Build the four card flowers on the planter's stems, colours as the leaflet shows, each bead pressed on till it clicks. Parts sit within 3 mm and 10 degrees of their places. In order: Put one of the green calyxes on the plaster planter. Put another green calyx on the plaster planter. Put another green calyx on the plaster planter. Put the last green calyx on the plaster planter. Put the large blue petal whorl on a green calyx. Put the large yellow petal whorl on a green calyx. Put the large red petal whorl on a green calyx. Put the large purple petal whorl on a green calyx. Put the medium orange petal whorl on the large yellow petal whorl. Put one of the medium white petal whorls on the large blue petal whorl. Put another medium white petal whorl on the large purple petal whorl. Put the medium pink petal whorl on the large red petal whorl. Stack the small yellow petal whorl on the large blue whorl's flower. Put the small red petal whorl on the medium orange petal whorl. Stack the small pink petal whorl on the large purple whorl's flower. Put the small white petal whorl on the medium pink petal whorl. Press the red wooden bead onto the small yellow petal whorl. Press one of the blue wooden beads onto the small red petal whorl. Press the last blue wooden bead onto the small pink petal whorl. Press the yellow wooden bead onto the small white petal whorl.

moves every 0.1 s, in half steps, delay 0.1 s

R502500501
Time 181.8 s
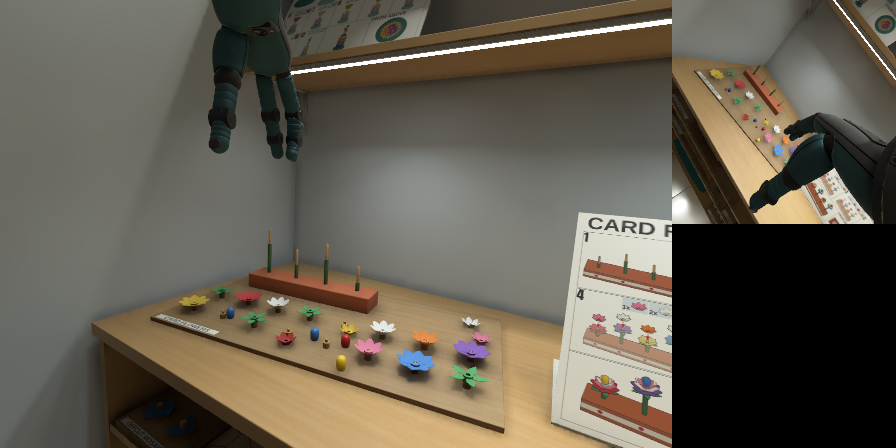C509 R485497325500600500529500596081t513490603i518589604m503590605e418452252

Rm500499500
Ri498500500m500484499
Ri496500500m500463488
Ri496500500m501453468
Ri497500500m502464463
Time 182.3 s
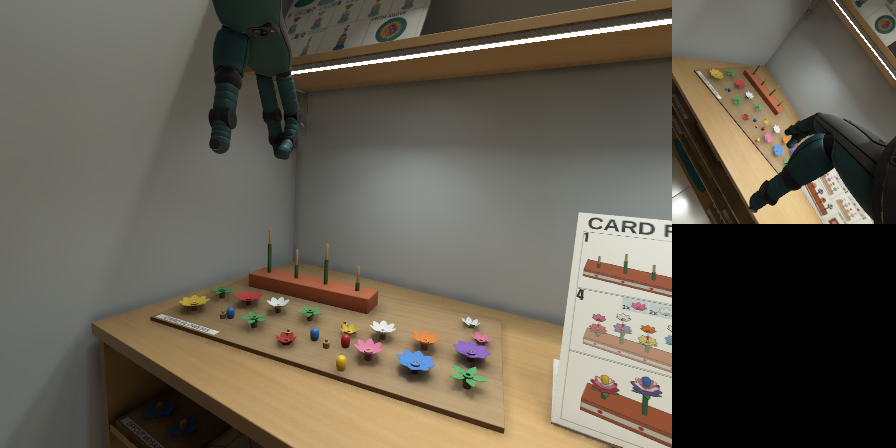C509 R485497324500600500529500596074t513490603i515589604m503562599e418452252

Rm501484473
hold
Rm500498494
Rm500499496
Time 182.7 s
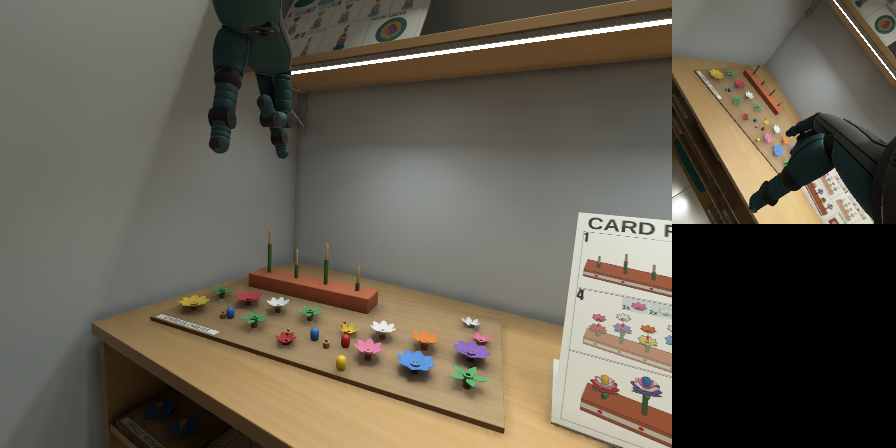C509 R485497324500600500529500596061t513490603i513589604m505537566e418452252

R499506502
R499518502e500518500
R499534502e500536500
R502542501e500548500
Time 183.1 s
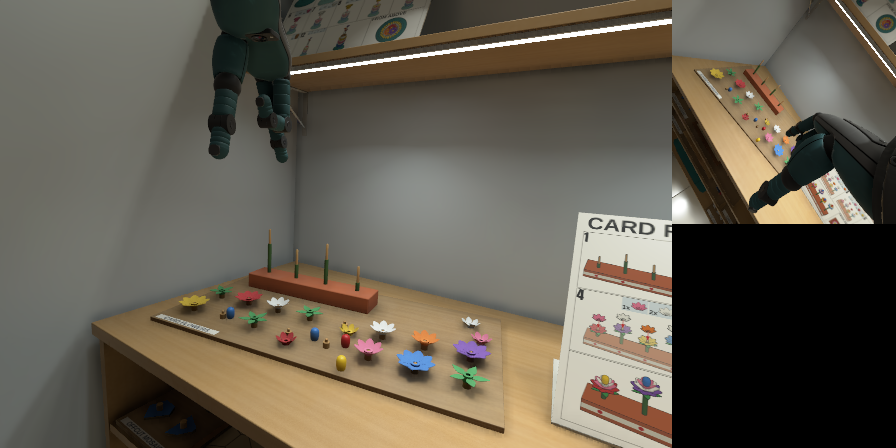C509 R485499325500600500529500596061t513489603i513589604m505536563e418452252

R502536501e500540500
hold
hold
hold
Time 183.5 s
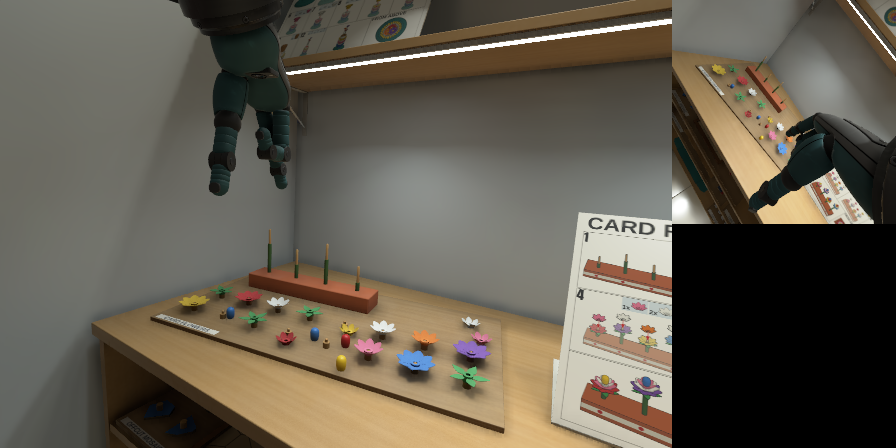C509 R485505325500600500529500596061t513489603i513589604m505536563e418459252

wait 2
B501500499
B507501495
B519502488
B533504480
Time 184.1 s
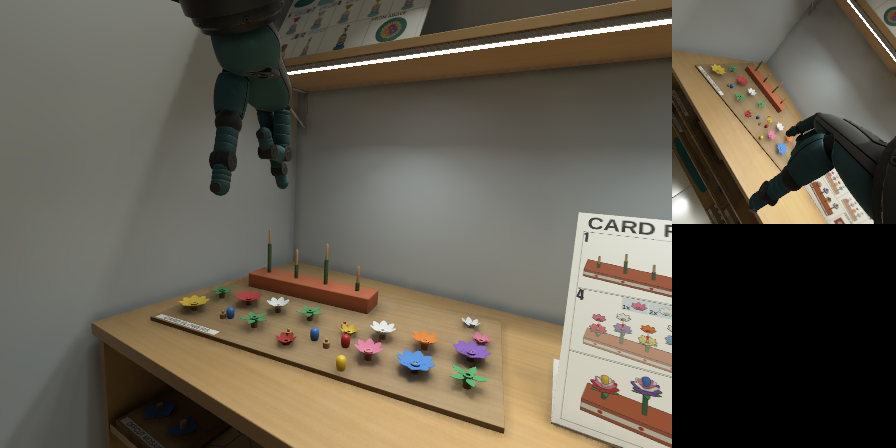C509 R486504325500600500530500595061t513489603i513589604m505536563e418459253

B545505473
B554506467
B561506462
B566506459
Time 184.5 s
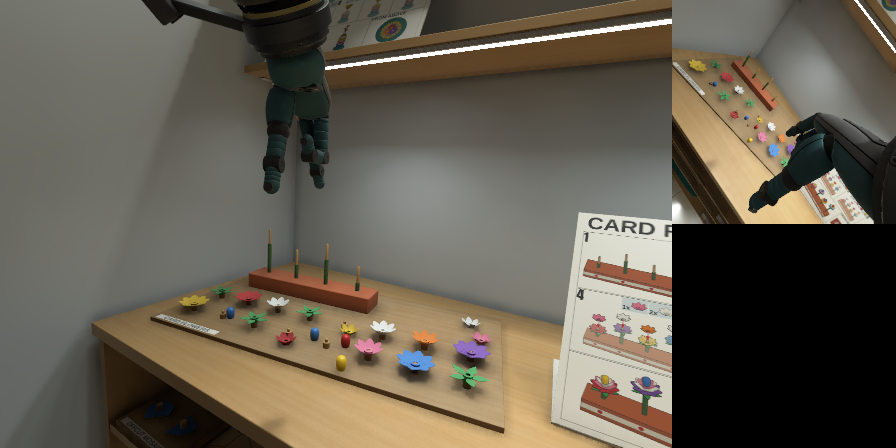C509 R495505336500600500536500593061t513489603i513589604m505536563e423459269

B567506458
B566506459
B561505462
B554505467
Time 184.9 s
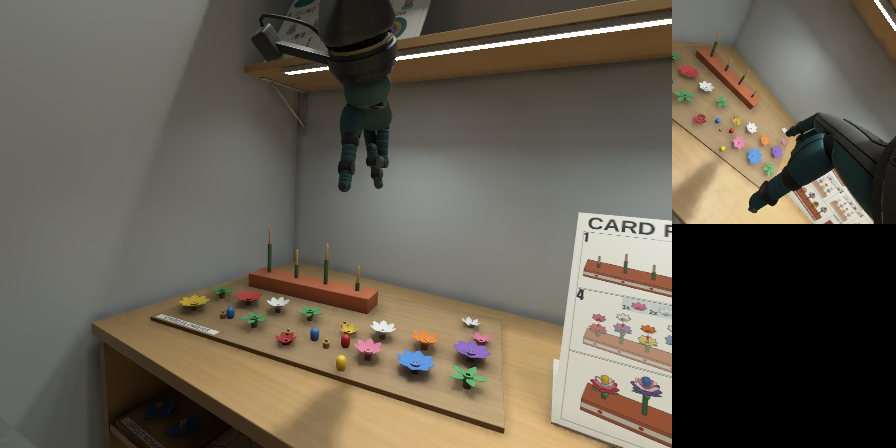C509 R512505352500600500547500588061t513489603i513589604m505536563e432459294

B543504473
B532504480
B519502487
hold
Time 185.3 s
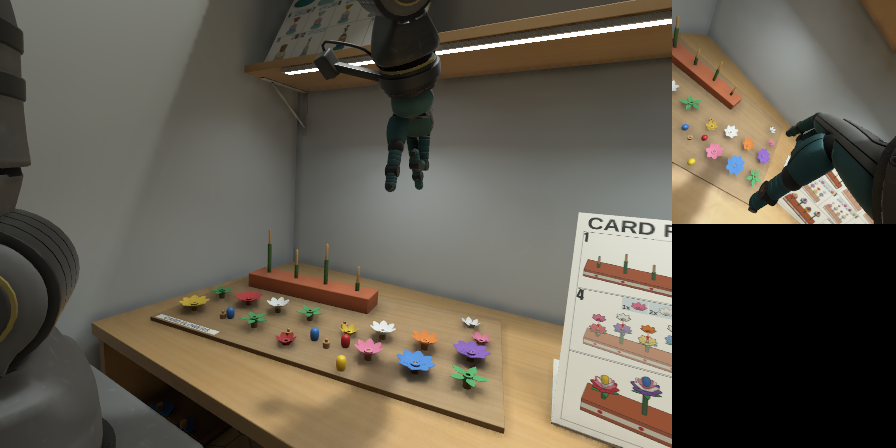C509 R525505363500600500554500584061t513489603i513589604m505536563e441459311

hold
hold
hold
hold
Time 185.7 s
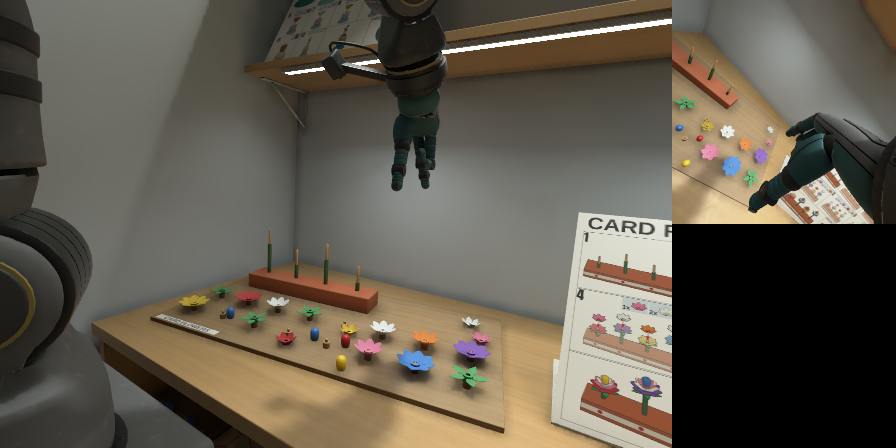C509 R526505363500600500555500584061t513489603i513589604m505536563e441459312

R482506515500494500500t500504501i500496501
R463514530500488500500t500508501i500491500
R437534549500480500500t500511496i500488494
R423556560500474500500t500513490i500486487
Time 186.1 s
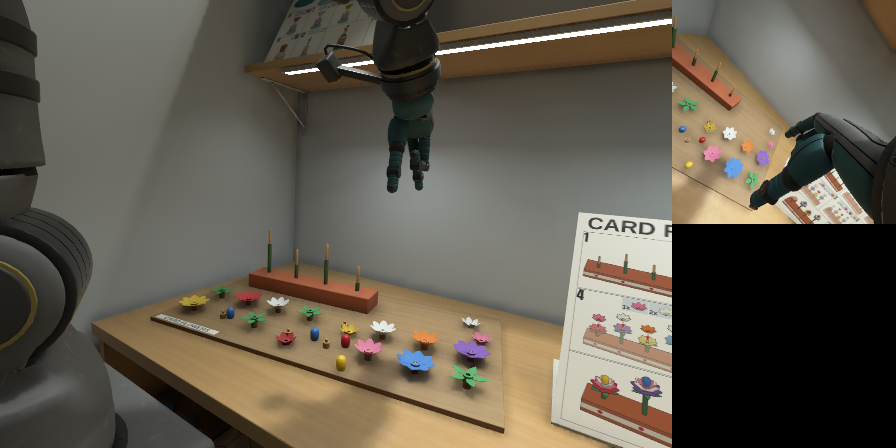C509 R524506365500600500552500585055t513493604i513584605m505536563e440459312

R414576566500468500500t500512487i500489488
R415588564499466502500t500510489i500491492
R418594561499468502500t500505494i500497497
R421596560499468502500t500503498i500497499
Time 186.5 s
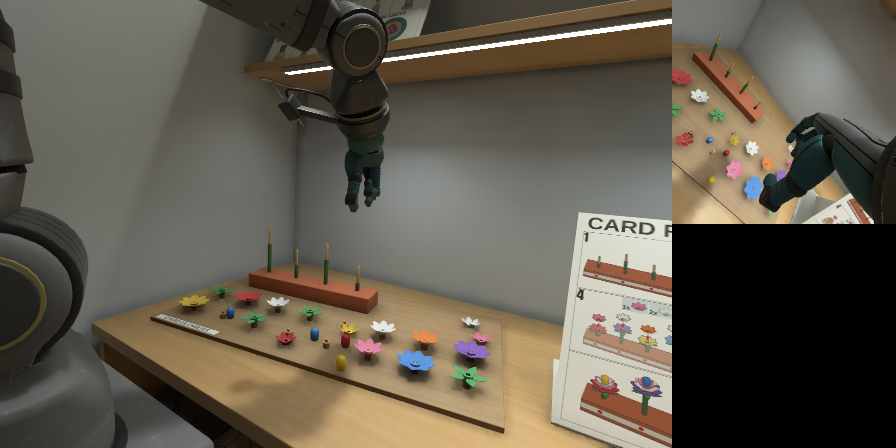C509 R510517375500600500537500593031t513509593i513568592m505536563e437460310

R423598559500468500500t500502500i500499500
R426600557500466500500t500506499i501495499m500500498
R426602557500468500500t500502500i500499500m500500499
R426602557500468500500t500504499i500496499
